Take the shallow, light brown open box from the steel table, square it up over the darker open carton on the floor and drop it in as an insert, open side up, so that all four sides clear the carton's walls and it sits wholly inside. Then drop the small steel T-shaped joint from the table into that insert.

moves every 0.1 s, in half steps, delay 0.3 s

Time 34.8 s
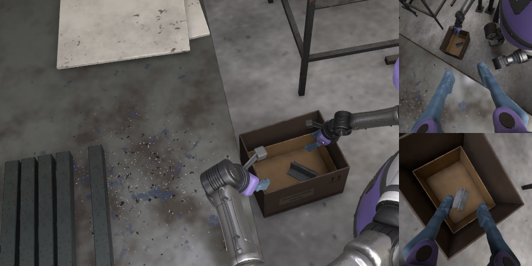C556 R566951534461590522549500587050e646855497 L504803417535582545579500438049e506751315

hold
R500500500
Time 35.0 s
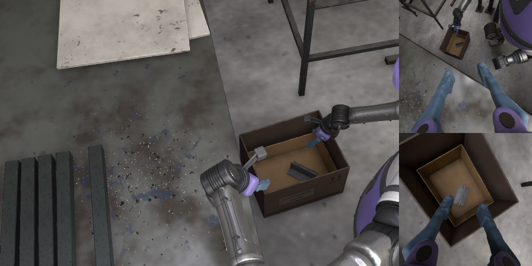C556 R566945534466592519549500587050e649854500 L504803417535582545579500438049e506751315

hold
hold
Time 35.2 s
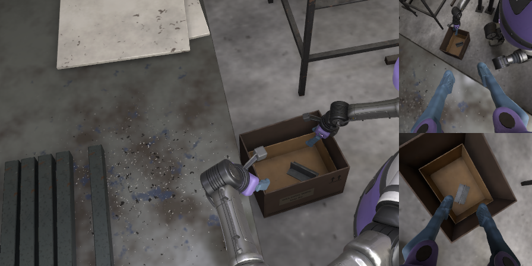C556 R566943534468593518549500587050e650853502 L504803417535582545579500438049e506751315

hold
hold
R500502500
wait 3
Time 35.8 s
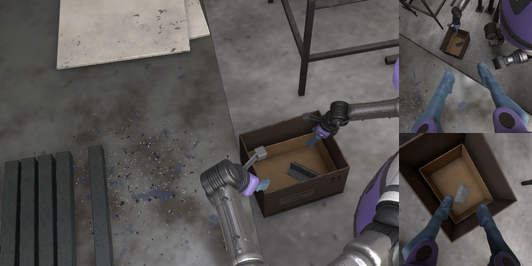C556 R566943534468593518549500587050e650853502 L504803417535582545579500438049e506751315

hold
hold
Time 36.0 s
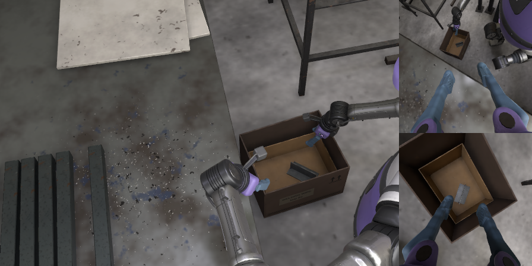C556 R566944534468593518549500587050e650853502 L504803417535582545579500438049e506751315

hold
hold
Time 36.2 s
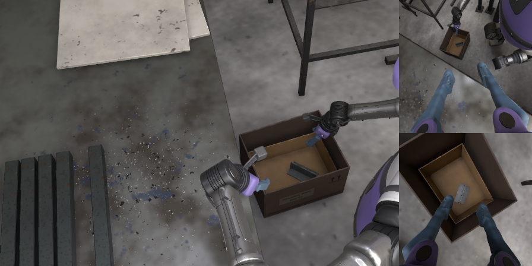C556 R566944534468593518549500587050e650853502 L504803417535582545579500438049e506751315

hold
hold
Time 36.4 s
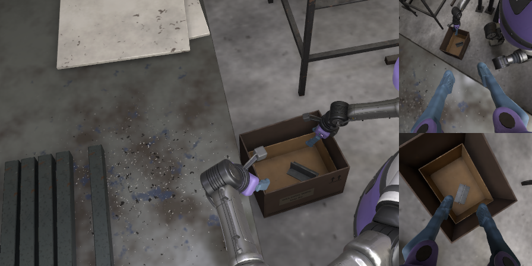C556 R566944534468593518549500587050e650853502 L504803417535582545579500438049e506751315

hold
hold
